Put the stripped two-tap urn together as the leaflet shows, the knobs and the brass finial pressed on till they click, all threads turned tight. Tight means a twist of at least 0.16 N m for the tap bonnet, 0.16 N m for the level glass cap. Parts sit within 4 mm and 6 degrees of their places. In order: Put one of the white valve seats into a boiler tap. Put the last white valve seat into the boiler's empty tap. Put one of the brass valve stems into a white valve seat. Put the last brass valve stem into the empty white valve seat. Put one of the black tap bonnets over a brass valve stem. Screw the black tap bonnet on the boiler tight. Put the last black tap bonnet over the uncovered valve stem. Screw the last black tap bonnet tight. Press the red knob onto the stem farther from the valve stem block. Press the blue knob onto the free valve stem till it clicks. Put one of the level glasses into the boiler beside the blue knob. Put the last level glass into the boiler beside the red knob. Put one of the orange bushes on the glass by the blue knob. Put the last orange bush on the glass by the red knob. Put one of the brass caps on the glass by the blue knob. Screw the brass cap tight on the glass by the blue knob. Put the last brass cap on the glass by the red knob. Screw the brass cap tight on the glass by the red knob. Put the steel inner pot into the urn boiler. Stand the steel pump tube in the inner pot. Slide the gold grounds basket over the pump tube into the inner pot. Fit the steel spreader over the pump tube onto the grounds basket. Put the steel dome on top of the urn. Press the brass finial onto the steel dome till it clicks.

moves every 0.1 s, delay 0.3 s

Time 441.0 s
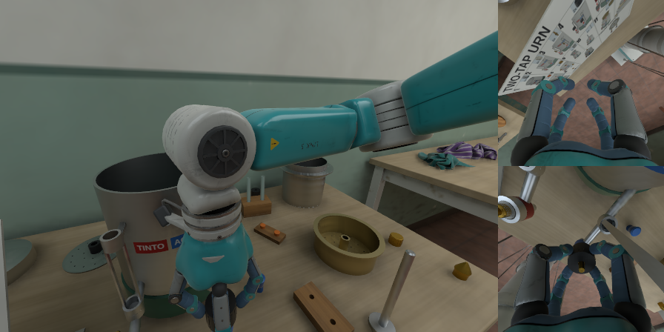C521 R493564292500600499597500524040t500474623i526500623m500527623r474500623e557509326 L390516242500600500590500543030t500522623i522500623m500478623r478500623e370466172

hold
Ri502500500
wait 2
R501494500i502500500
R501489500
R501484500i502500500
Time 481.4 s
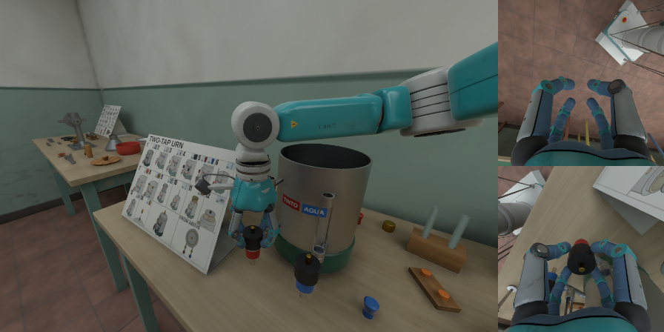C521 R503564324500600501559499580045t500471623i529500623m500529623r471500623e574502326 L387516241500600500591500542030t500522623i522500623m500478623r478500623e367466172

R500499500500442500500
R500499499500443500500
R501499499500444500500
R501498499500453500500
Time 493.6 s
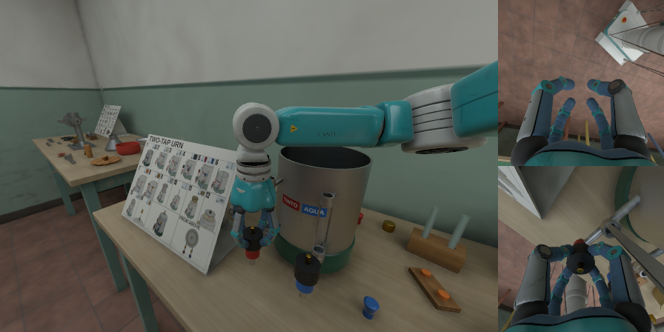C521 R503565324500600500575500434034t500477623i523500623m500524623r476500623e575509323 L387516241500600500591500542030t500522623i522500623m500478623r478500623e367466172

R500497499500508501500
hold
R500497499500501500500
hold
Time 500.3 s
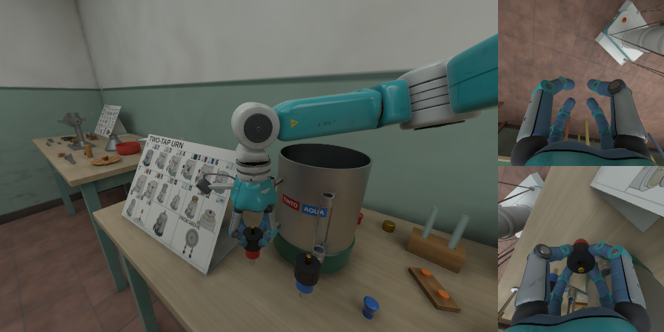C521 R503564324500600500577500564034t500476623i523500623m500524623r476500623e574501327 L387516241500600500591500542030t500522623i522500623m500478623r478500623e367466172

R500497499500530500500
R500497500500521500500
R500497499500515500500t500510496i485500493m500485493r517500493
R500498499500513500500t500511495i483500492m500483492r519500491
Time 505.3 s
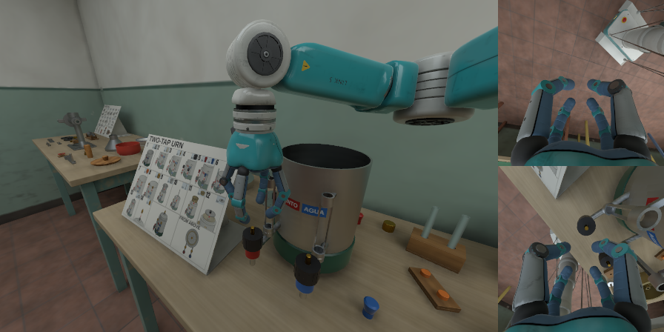C521 R503541316500600500590500457045t500471623i530500623m500529623r471500624e573499328 L387516241500600500591500542030t500522623i522500623m500478623r478500623e367466172

R512482510
R508493507
R504500504500499500500
hold
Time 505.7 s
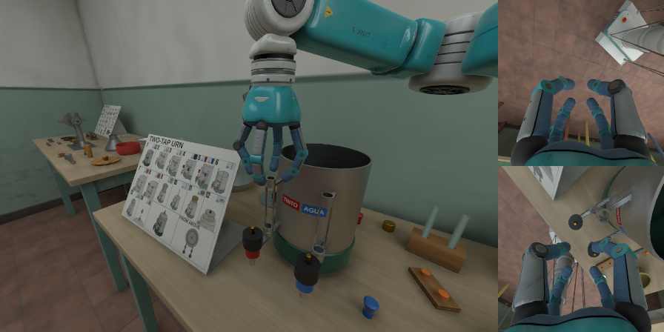C521 R509528320500600501591501458045t500471623i530500623m500529623r471500624e579487329 L387516241500600500591500542030t500522623i522500623m500478623r478500623e367466172

hold
hold
B500500502
B500500512
B499500530
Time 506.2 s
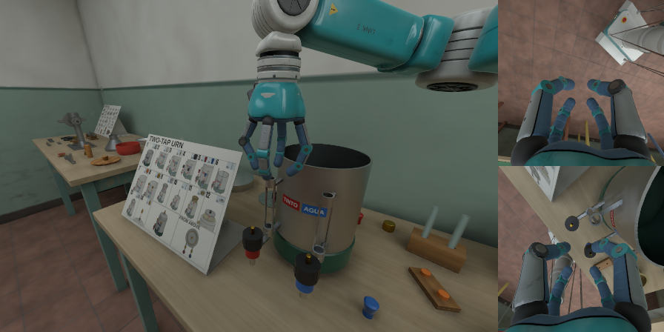C521 R511527322500600500591500458045t500471623i530500623m500529623r471500624e582485329 L387516241500600500591500542030t500522623i522500623m500478623r478500623e367466172

L500499498 B498500546
L500499497 B498502557
R499499500 L500499499 B498504562
B498505563
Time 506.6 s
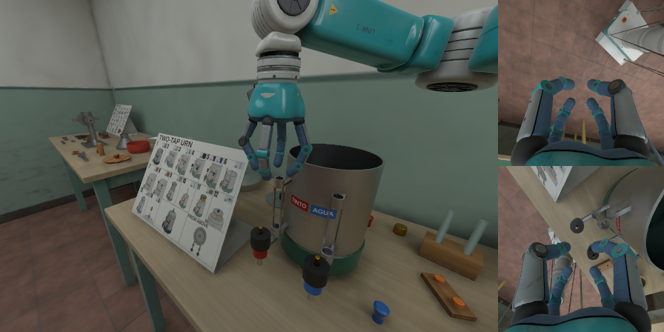C520 R511527324500600500591500460045t500471623i530500623m500529623r471500624e584485331 L388515242500600500590500543030t500522623i522500623m500478623r478500623e368465175

B498507557
B498509544
B499510526
hold
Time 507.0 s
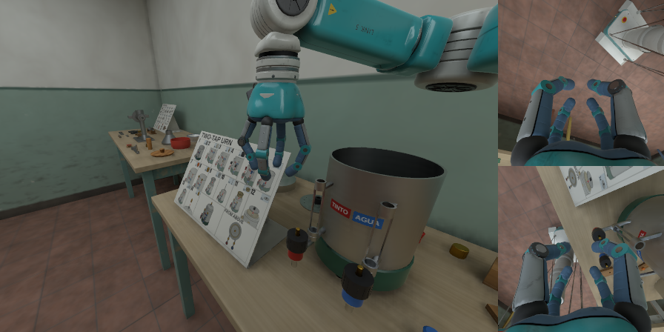C521 R509527322500600500592501461045t500471623i530500623m500529623r471500624e582485330 L388516238500600500589500545030t500522623i522500623m500478623r478500623e369465171

R502499500 L501499501
hold
L501498499
hold
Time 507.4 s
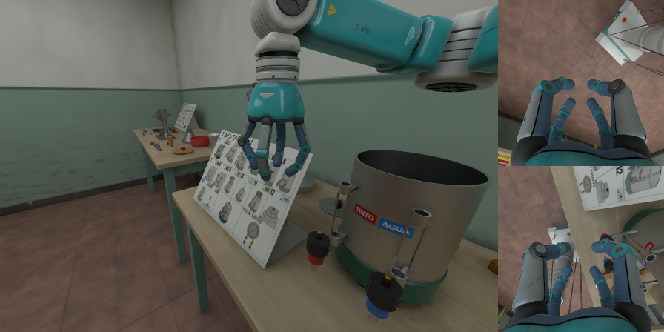C521 R510527324500600500591500459045t500471623i530500623m500529623r471500624e581485332 L387516242500600500590500543030t500522623i522500623m500478623r478500623e368465172

hold
hold
hold
R504497501t500497501i503500500m500504500r496500500 B500500500
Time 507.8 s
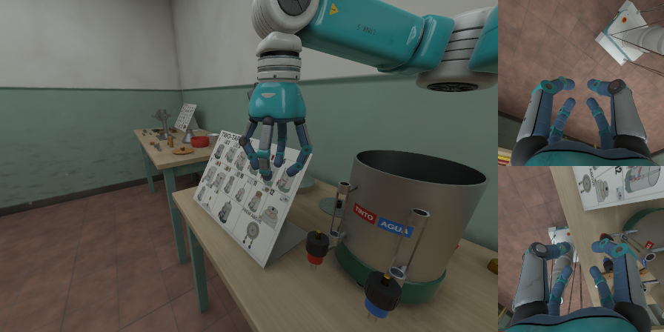C521 R510527324500600500591500459045t500471623i530500623m500529623r471500624e581485332 L387516242500600500590500543030t500522623i522500623m500478623r478500623e368466172

R509494504
R516491509m500503500
R525489512t500499500
R535486516
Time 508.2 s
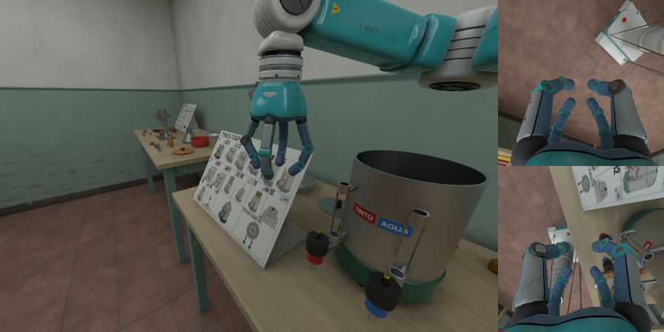C521 R511527324500600500591500460048t500469623i531500623m500530623r470500624e582485332 L387516242500600500590500543030t500522623i522500623m500478623r478500623e368466172

R543484520
R550483522
R554483523
R556484521
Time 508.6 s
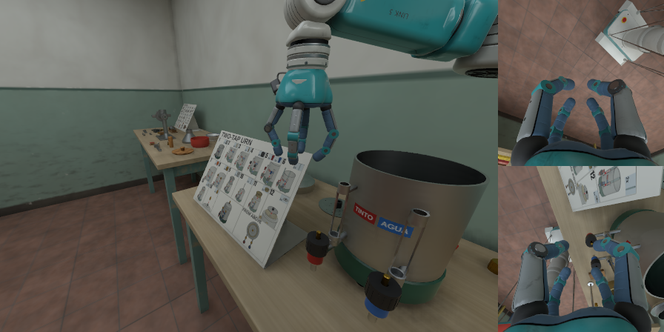C521 R526521332500600500591501459051t500468623i533500623m500532623r467500624e598478327 L387516242500600500590500543030t500522623i522500623m500478623r478500623e368466172

R557485520
R558488519500501500500
R559490517
R561493515
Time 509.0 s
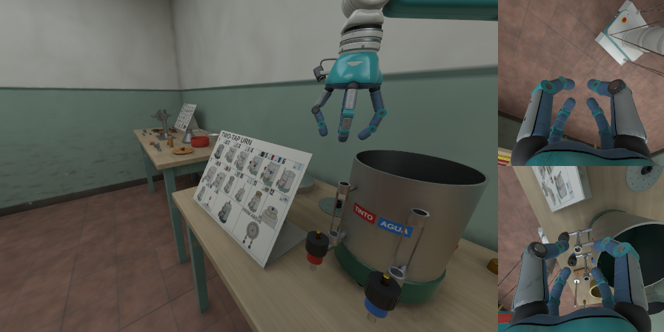C521 R551514342500600500591501460051t500468623i533500623m500532623r467500624e617466313 L387516242500600500590500543030t500522623i522500623m500478623r478500623e368466172

R560496513
R558500511
R556504509
R553509506
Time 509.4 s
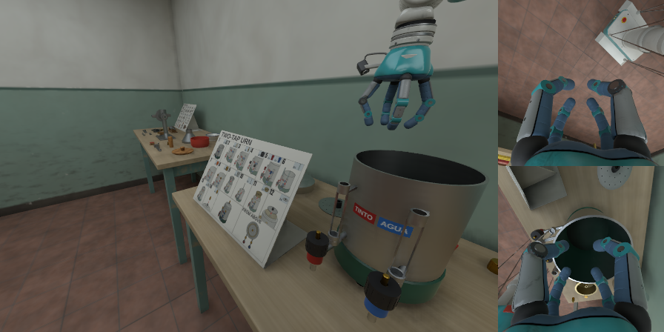C521 R574512348500600500591500459051t500468623i533500623m500532623r467500624e626454300 L387516242500600500590500543030t500522623i522500623m500478623r478500623e368466172

R551513504500501500500e502490487
R549518501e502496491
R546523500
R542528498
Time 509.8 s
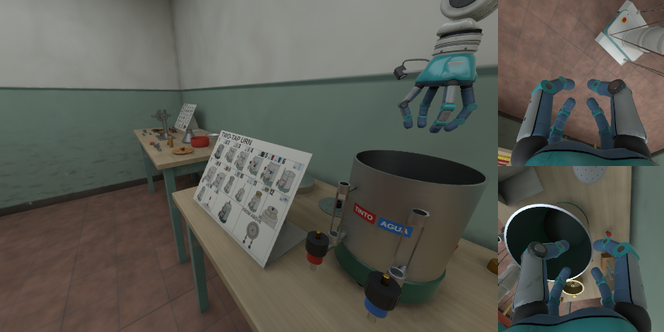C521 R599515352500600500591500459051t500468623i533500623m500532623r467500624e627442289 L387516242500600500590500543030t500522623i522500623m500478623r478500623e368466172

R536532496
R531538495
R528542494
R524546494
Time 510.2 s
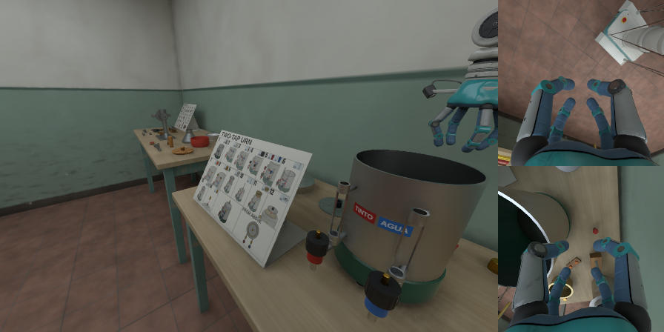C521 R618526351499600500591500458051t500468623i533500623m500532623r467500624e628441286 L387515242500600500590500543030t500522623i522500623m500478623r478500623e368465172

R519549495
R514551495
R511552496
R507548497500501499500
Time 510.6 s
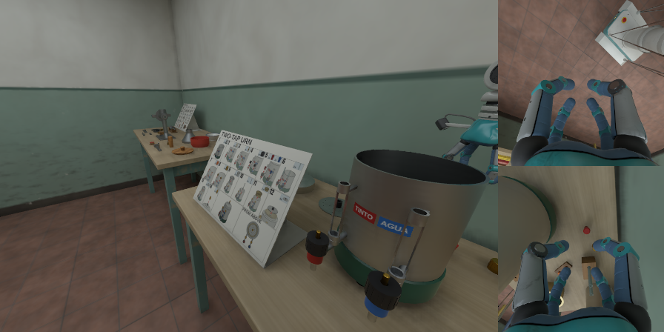C521 R630545349500600500591500458051t500468623i533500623m500532623r467500624e629447290 L387515242500600500590500543030t500522623i522500623m500478623r478500623e368465172

R503541498
R502533498
R501525498501500500500
R500516500
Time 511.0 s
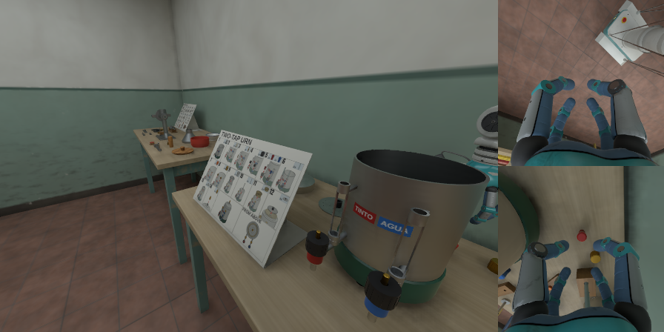C521 R634568348500600499591500458051t500468623i533500623m500532623r467500624e630461297 L387515242500600500590500543030t500522623i522500623m500478623r478500623e368465172

R500509500
R500503500
hold
R500499499
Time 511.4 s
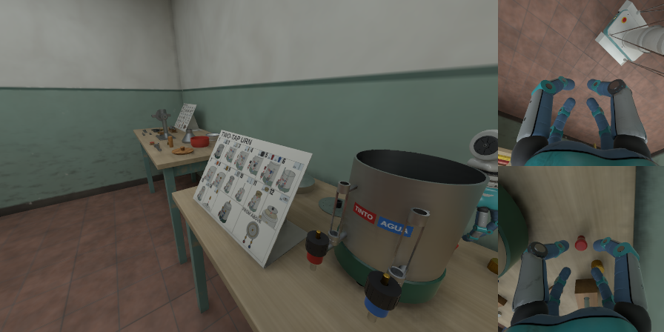C521 R634578347500600500591500458051t500468623i533500623m500532623r467500624e629470300 L387515242500600500590500543030t500522623i522500623m500478623r478500623e368465172

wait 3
R500502500t500506500i495500500m500495500r506500500
R500506500
R500513500t500506500i495500500m500495500r506500500
R500517500t500506500i495500500m500495500r506500500
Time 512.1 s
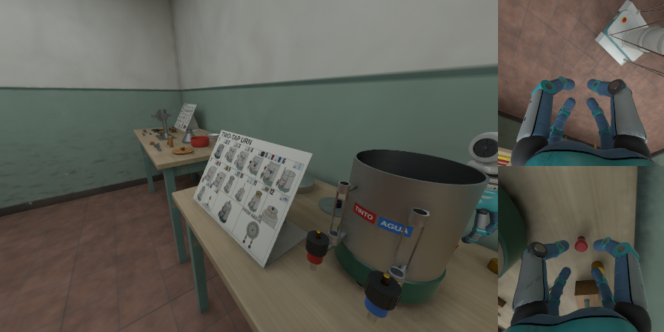C521 R634579347500600500591500458051t500468623i533500623m500532623r467500624e629471300 L387515242500600500590500543030t500522623i522500623m500478623r478500623e368465172

R500516500t500505500i495500500m500495500r506500500
R500514500500500500500t500506500i495500500m500495500r506500500
R500509500t500506500i495500500m500495500r506500500
R500505500t500505500i495500500m500495500r506500500
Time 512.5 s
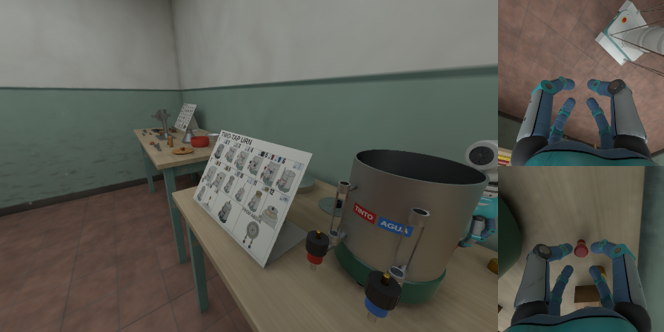C521 R634584347500600500591500458039t500475623i527500623m500527623r474500624e629475301 L387515242500600500590500543030t500522623i522500623m500478623r478500623e368465172

Rt500506500i495500500m500495500r506500500
Rt500506500i495500500m500495500r507500499
Rt500506500i495500500m500495500r507500499
Rt500500499i494500499m500499499r502500499
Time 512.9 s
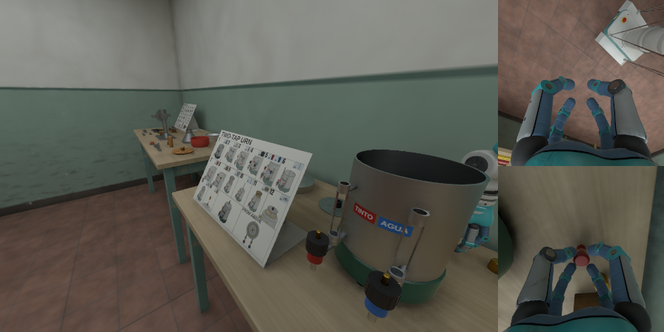C521 R634589348500600500591500458026t500482623i521500623m500521623r481500624e628480302 L387515242500600500590500543030t500522623i522500623m500478623r478500623e368465172

R500499500t500512493i484500491m500482491r517500490
Rt500523484i470500479m500468478r532500477
Rt500526481i466500473m500464473r536500471
Rt500521486i472500481m500470480r530500478
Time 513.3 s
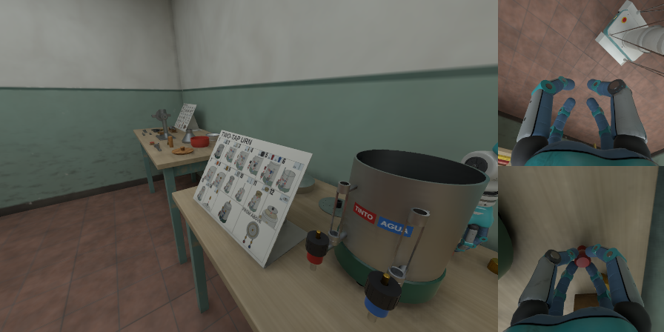C521 R634589348500600500591500458021t500485624i518500624m500520624r484500624e628480302 L387515242500600500590500543030t500522623i522500623m500478623r478500623e368465172

Rt500520487r530500479
hold
R500498500
R500494500
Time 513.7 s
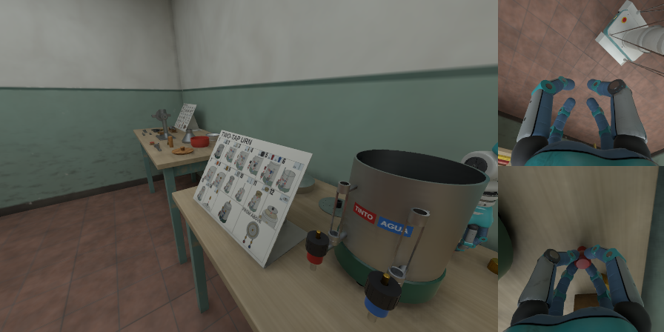C521 R634589348500600500591500458017t500488622i516500622m500518623r486500623e628480302 L387515242500600500590500543030t500522623i522500623m500478623r478500623e368465172

R500488500
R500478500
R499469500
R498459501
R496451503500499500500
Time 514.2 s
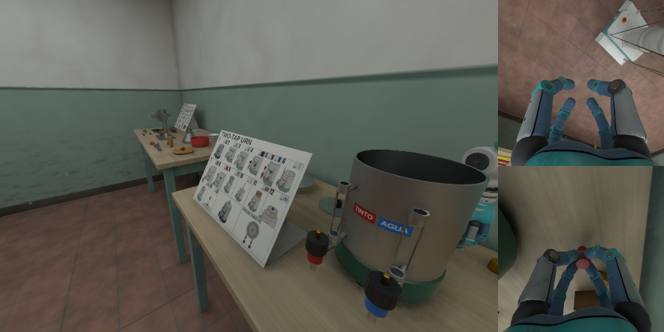C521 R634586348500600500591500458017t500488622i516500622m500518623r486500623e628478302 L387515242500600500590500543030t500522623i522500623m500478623r478500623e368465172

R493445506
R489442508499498501500
R485441510
R481444512500498500500t500523485i469500478m500466476r533500475
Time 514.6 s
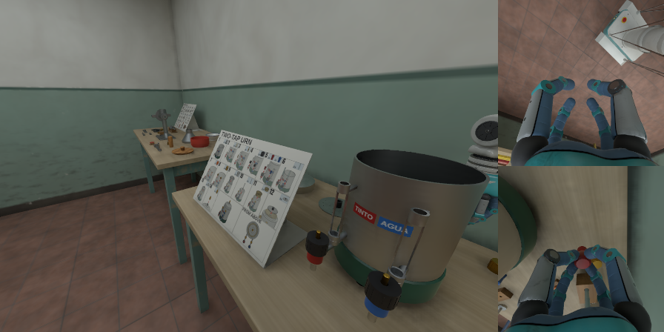C521 R632567349500600500591500458017t500488622i516500622m500518623r486500623e630464298 L387515242500600500590500543030t500522623i522500623m500478623r478500623e368466172

R477447514500498500500t500522486i470500479m499468477r532500476
R473451515500498500500t500520488i472500482m499470480r530500479
R468455516500498500500
R463457515499497500500m499470480
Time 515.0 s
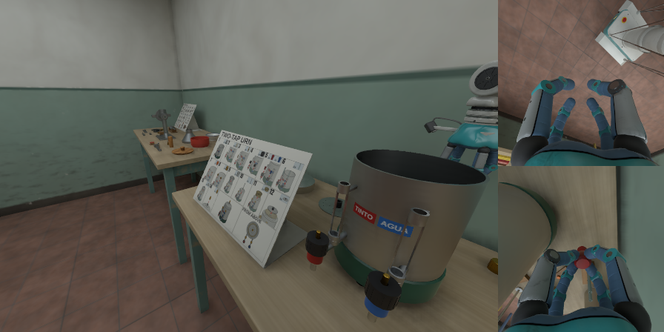C521 R625542354500600500592500461017t500488622i516500622m500518623r486500623e629451293 L387515242500600500590500543030t500522623i522500623m500478623r478500623e368466172

R459461514499497500500
R455464512500497500500
R451468509500497501500
R450473505500497501500e491514521
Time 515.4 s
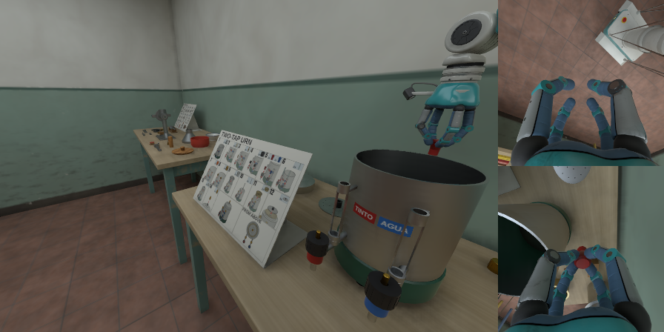C521 R610523361500600500593500464017t500488623i516500622m500518623r486500623e628449293 L387515242500600500590500543030t500522623i522500623m500478623r478500623e368466172

R448477500500497500500
R446481495500496500500
R448487488500496500500
R450490482500497500500
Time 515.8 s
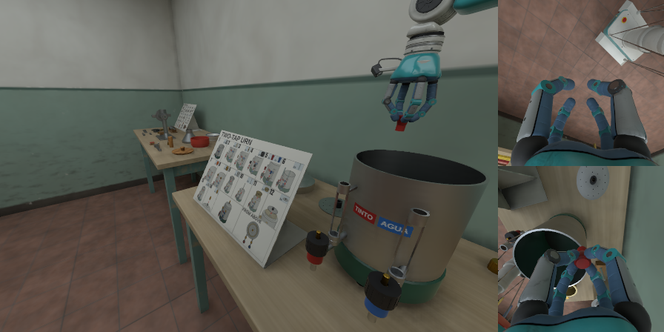C521 R588510364500600500595500468017t500488623i516500622m500518623r486500623e625455301 L387515242500600500590500543030t500522623i522500623m500478623r478500623e368466172

R451495476500498500500
R453499471500498500500
R457505467500497500500
R461510464
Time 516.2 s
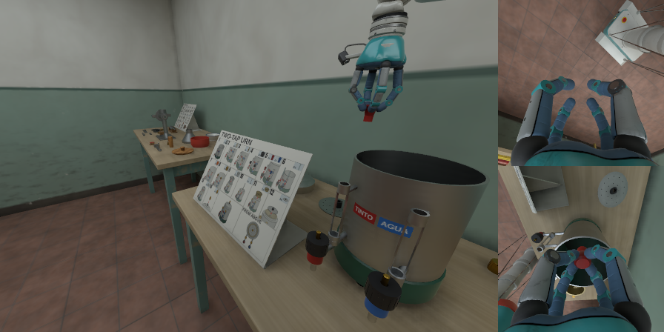C521 R565505358500600500596500473017t500488623i516500622m500518623r486500623e619460310 L387516242500600500590500543030t500522623i522500623m500478623r478500623e368466172

R466516462499498501500e487506511
R471520462499498501500e488509510
R476525464t500521486i471501479m499468478r532501477e488515510
R481531467500499500500t500520487i472501481m499470480r530501479e491518509
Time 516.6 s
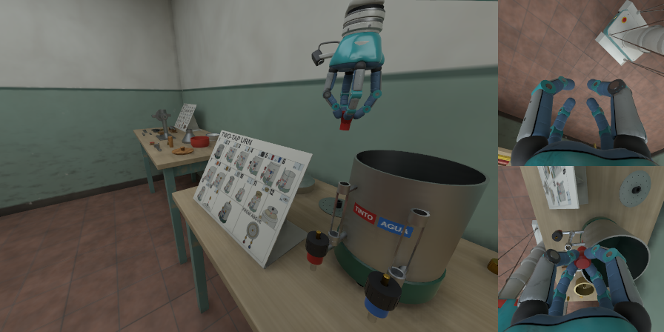C521 R546509344500600500597500477017t500488623i516500622m500518623r486500623e613465316 L387516242500600500590500543030t500522623i522500623m500478623r478500623e368466172

R486536472i472501482m499470480r530501479e490519508
R489539476500499500500i472501482m499470480r530501479e493520506
R492540483
R495539489499499501500
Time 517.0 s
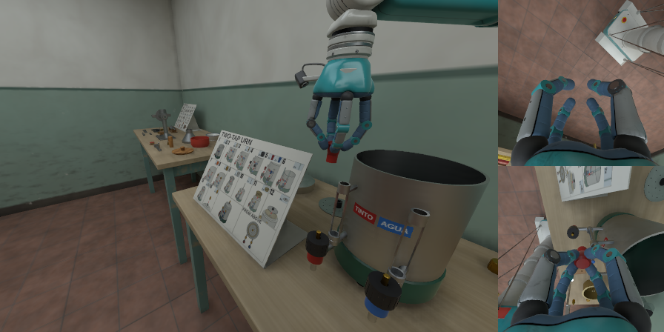C521 R536521329500600500598500479017t500488623i516500622m500518623r486500623e608470321 L387516242500600500590500543030t500522623i522500623m500478623r478500623e368466172

R498533493
R500526496i472501482m499470480r530501479
R500517498i472501482m499470480r530501479
R500510499i472501482m499470480r530501479
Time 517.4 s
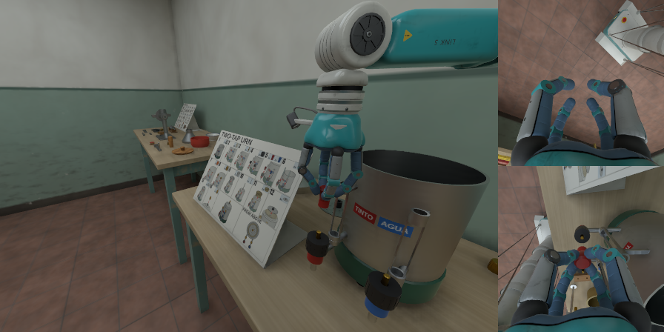C521 R533539322500600499598500480017t500488623i516500622m500518623r486500623e605480323 L387516242500600500590500543030t500522623i522500623m500478623r478500623e368466172

R500504500i472501482m499470480r530501479
Ri472501482m499470480r530501479
Ri472501482m499470480r530501479
Ri472501481m499470480r530501479
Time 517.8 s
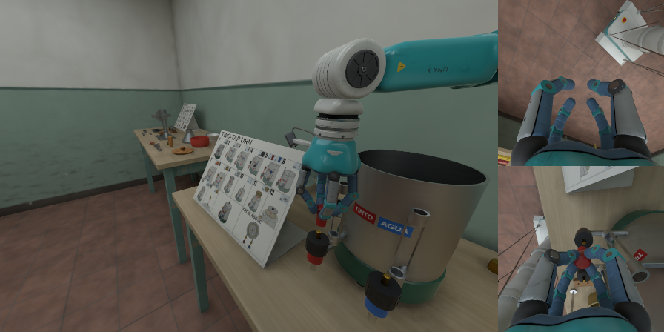C521 R533547321500600499598500480017t500488623i516500622m500518623r486500623e604485323 L387516242500600500590500543030t500522623i522500623m500478623r478500623e368466172

Ri472501481m499470480r530501479
Ri472501482m499470480r530501479
Ri472501482m498470480r530501479
Ri472501481m498470480r530501479
Ri472501481m498470480r530501479
R501501500500500499500i472501481m498470480r530501479
R500503501500500498500i472501481m498470480r530501479
R500504502500500498500i472501481m498470480r530501479
R500504502500500498500i472501481m498470480r530501479
R500504501500500498500i472501481m498470480r530501479
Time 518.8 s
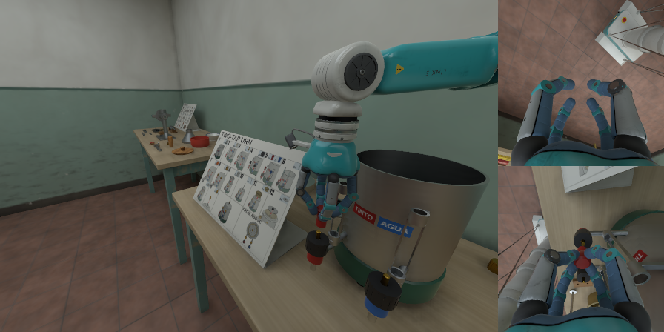C521 R533547322501600499598499480017t500488623i516500622m500518623r486500623e604485323 L387516242500600500590500543030t500522623i522500623m500478623r478500623e368466172

R500504500i472501481m498470480r530501479
R501504500i472501481m498470480r530501479
R501503499i472501481m498470480r530501479
R500502499i472501481m498470480r530501479
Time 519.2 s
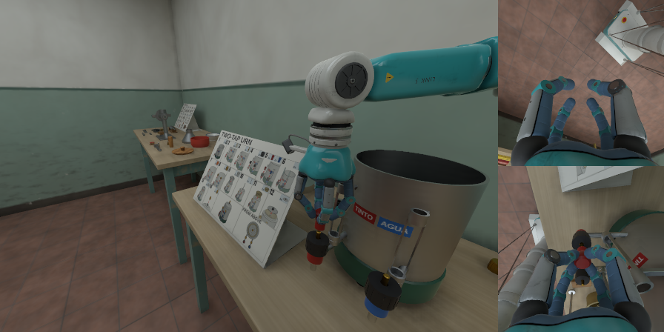C521 R533550323504600499598496480017t500488623i516500622m500518623r486500623e602487324 L387516242500600500590500543030t500522623i522500623m500478623r478500623e368466172

R500502499t499520488i472501481m498470480r530501479
R500502499i472501481m498470480r530501479
R500502500i472502481m498470480r530501479
R500502500i472502481m498470480r530501479
